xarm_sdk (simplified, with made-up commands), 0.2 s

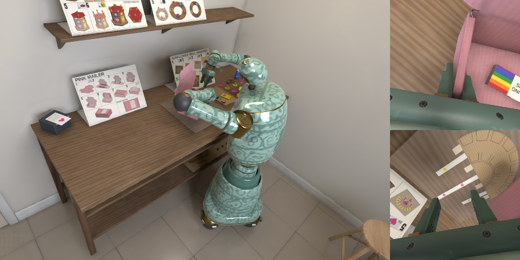R 479 -265 979, 18 15 -97, -70 71 -2, 52. L 448 76 934, 55 0 -84, 0 -100 1, 9. Base. Camera 34 1234 1819, 22 -74 -64, -91 -39 13
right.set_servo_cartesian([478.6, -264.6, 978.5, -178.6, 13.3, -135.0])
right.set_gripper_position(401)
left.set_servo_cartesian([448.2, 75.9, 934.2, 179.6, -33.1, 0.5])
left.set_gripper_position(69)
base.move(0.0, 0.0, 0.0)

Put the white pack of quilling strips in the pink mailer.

right.set_servo_cartesian([465.4, -313.0, 946.9, -179.7, 3.3, -145.4])
left.set_servo_cartesian([448.2, 76.2, 934.4, 179.3, -33.1, 0.6])
left.set_gripper_position(0)
base.move(0.0, -0.2, 0.0)
